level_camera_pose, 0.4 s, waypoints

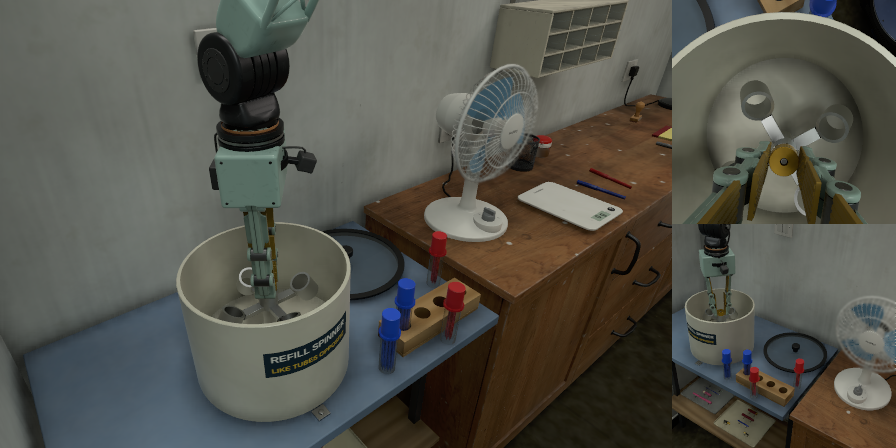R -114 469 596, 0 100 1, 1 1 -100, 31. Camera 658, 0 52 85, 100 0 0
R471617399500600501501501400031

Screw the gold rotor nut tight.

R472617399500600500458500409000
